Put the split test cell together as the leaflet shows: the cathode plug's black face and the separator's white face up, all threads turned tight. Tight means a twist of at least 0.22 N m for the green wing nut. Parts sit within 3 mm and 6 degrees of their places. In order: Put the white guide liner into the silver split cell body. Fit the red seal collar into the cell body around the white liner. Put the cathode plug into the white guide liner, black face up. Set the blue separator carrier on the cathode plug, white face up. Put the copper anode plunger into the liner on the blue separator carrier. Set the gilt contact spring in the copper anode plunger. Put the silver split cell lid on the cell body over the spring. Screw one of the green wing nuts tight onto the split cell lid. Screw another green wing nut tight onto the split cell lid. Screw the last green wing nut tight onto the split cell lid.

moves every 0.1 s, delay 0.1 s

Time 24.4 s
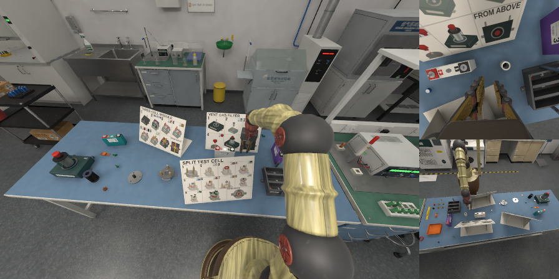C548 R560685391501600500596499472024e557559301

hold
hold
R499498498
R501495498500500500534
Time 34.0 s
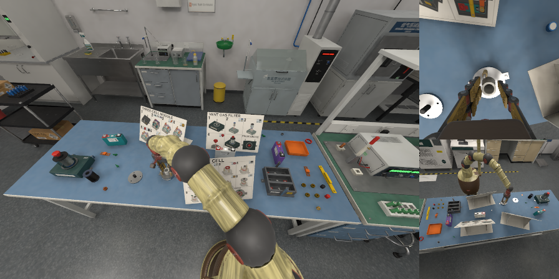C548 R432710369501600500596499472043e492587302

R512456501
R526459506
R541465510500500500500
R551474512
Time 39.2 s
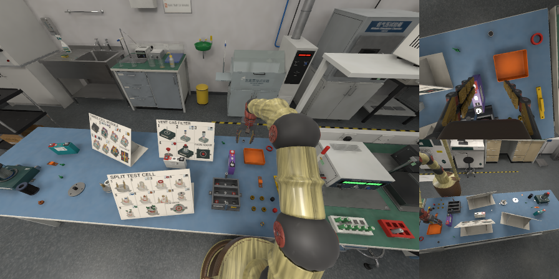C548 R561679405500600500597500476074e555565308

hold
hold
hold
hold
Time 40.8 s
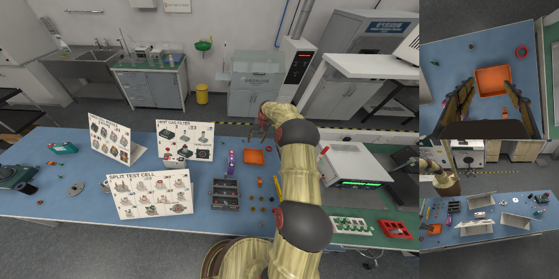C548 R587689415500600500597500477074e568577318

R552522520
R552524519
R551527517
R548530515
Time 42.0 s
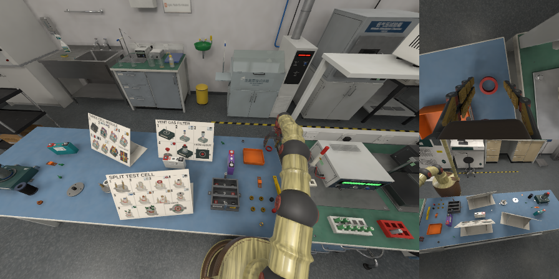C548 R625719428500600500597500478074e590618332

hold
hold
R498503497
R498508495
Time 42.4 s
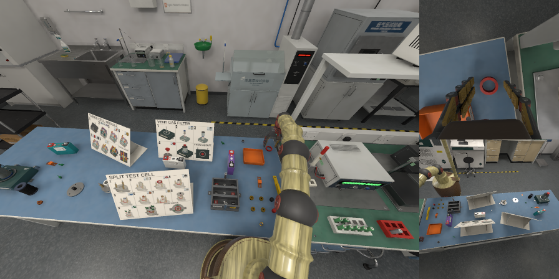C548 R625719428500600500597500478074e590618333

R498511495
R499509498
R499505499
hold
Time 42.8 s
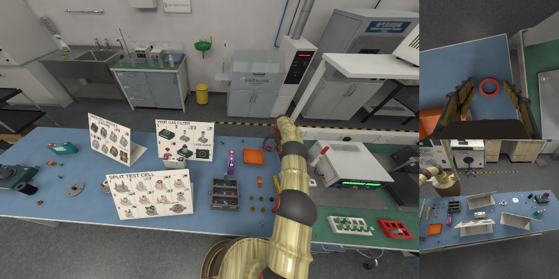C548 R625724427500600500597500478074e590620333

hold
R500497497500500500465
hold
R500498498
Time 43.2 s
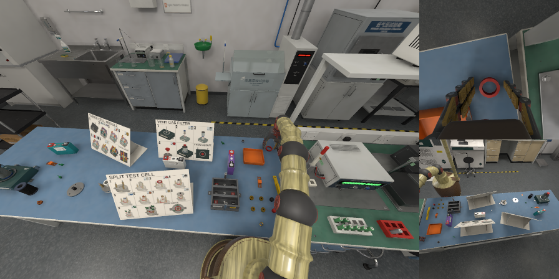C548 R625724427500600500597500478074e590620333

hold
hold
hold
R499498498
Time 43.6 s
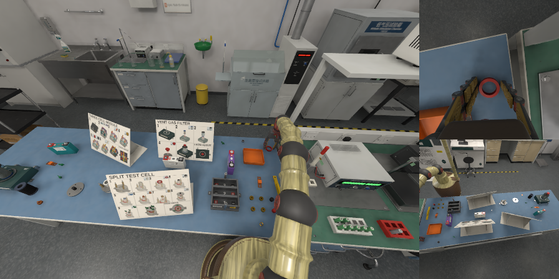C548 R625724427500600500597500478055e590620333

hold
hold
hold
hold
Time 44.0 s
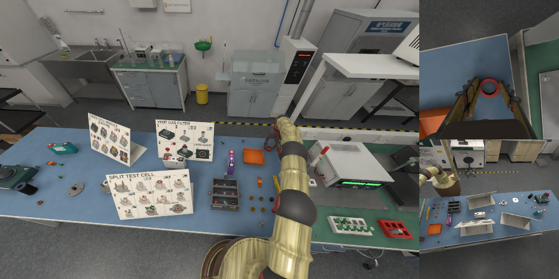C548 R624724427500600500597500478050e590620333

hold
hold
hold
R498498498
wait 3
R499486497
R497473496
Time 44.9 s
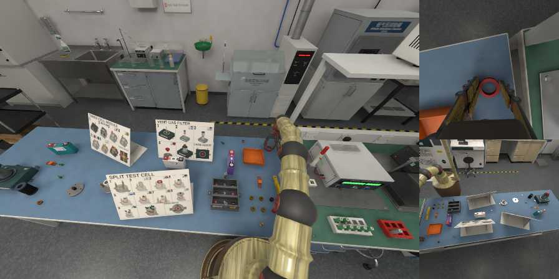C548 R624724427500600500597500478050e590620333

R490458492
R481454485
R471454480
R465458476500501500500
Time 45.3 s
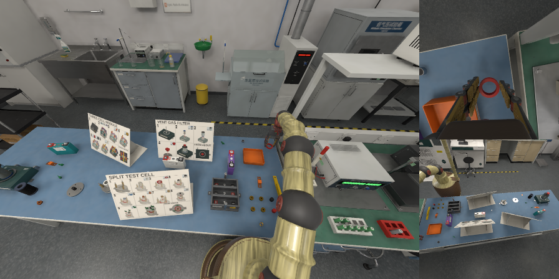C548 R620711424500600500597500478050e587606329

R460466473
R457471471
R456474469
R455475469
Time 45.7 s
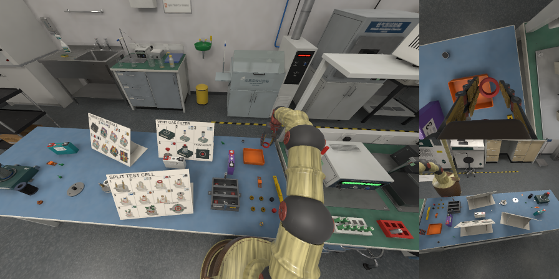C548 R606697415501600501597500477050e579585321

R455476469
R455477469499501501500
R456477470
R459478472
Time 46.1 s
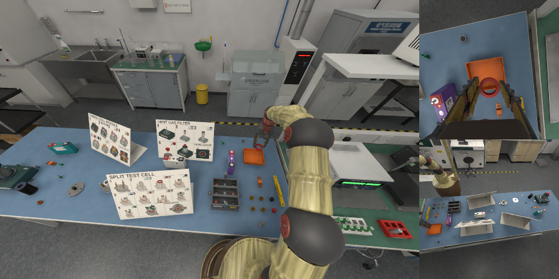C548 R588688403501600501597500476050e569569311

R468483478
R478488485
R490494492
hold
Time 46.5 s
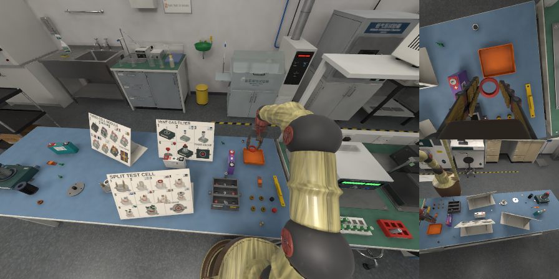C548 R575681395500600501597500476050e563561303

hold
hold
hold
hold
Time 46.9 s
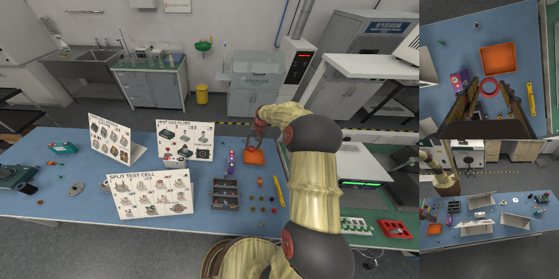C548 R573681394500600500597500476050e562560302

hold
hold
hold
B500501500
B499505500
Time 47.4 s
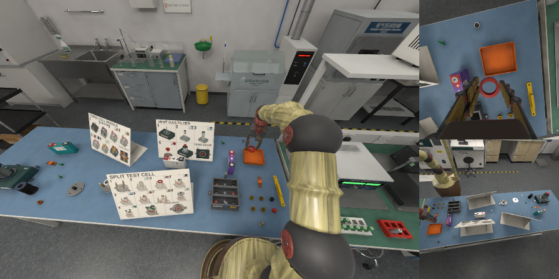C548 R573681394500600500597500476050e562560302

R501498499 B498510500
B497516500
B496522500
B494528500
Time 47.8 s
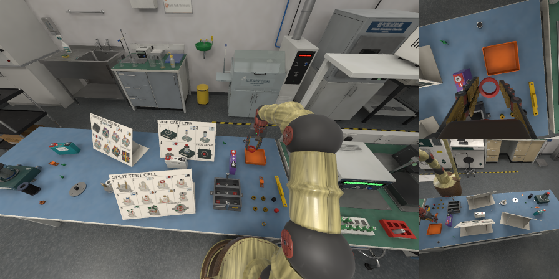C548 R573681394500600500597500476050e562560302

B493533500
B492537500
B492542500
B491546500
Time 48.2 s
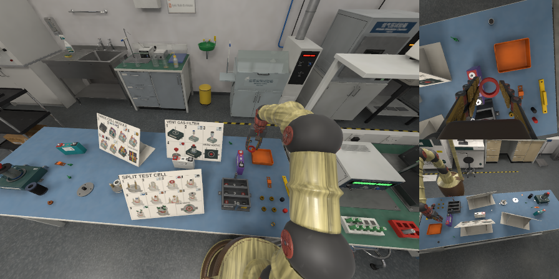C548 R573681394500600500597500476050e564560302

B490551500
B489554501
B488558501
B487560501
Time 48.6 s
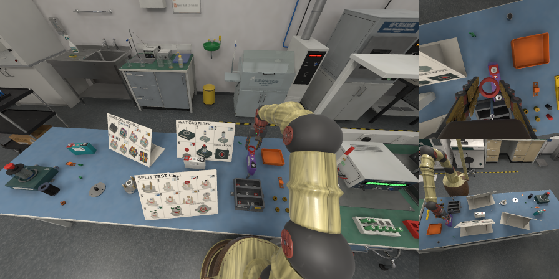C548 R573681394500600500597500476050e565560302

B487563500
B487564500
B487566500
B487567500
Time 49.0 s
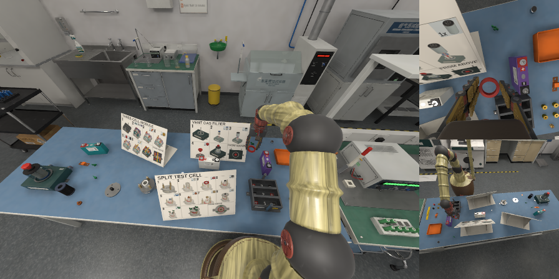C548 R573681394500600500597500476050e565560302

B487567500
B486567500
B486566501
B487565501
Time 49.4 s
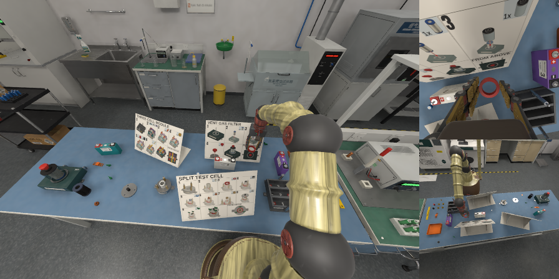C548 R573681394500600500597500476050e566560302

B487563500
B487561500
B488559500
B489555501
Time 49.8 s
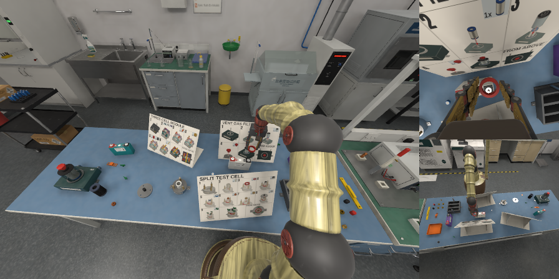C548 R574681394500600500597500476050e566560302

B490552500
B490548500
B491544500
B492539500
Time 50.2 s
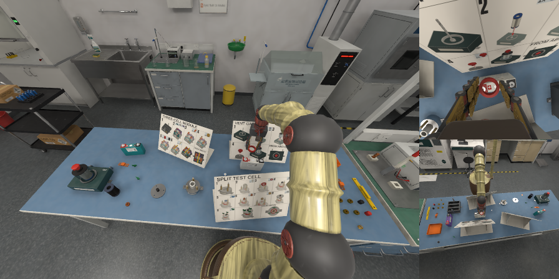C548 R574681394500600500597500476050e565560302

B493534500
B494529500
B496523500
B497518500
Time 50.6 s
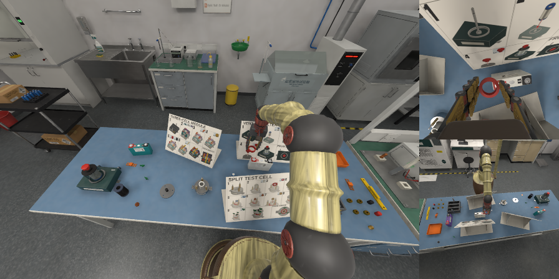C548 R574681394500600500597500476050e564560302

B498512500
B498507500
hold
hold
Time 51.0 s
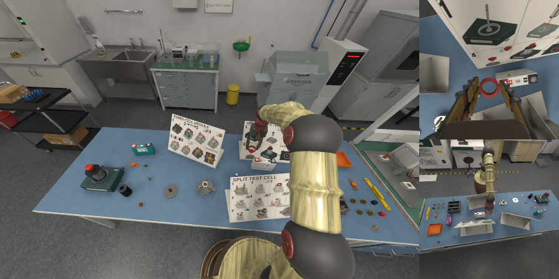C548 R574681394500600500597500476050e563560302

hold
hold
hold
hold
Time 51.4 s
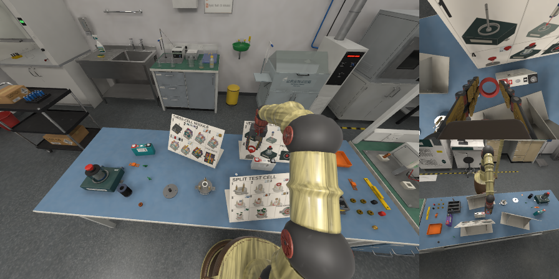C548 R573681394500600500597500476050e562560302

hold
hold
R492499493
R482499486
R468499478
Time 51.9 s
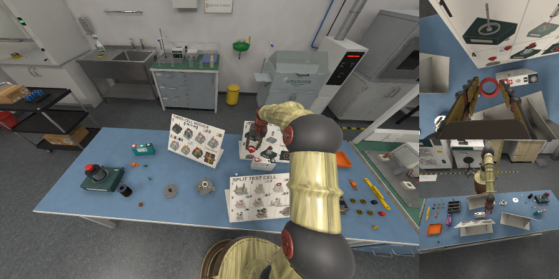C548 R572681394500600500597500476050e562560302

R460498473
R454499470500501500500
R453500468
R453500469
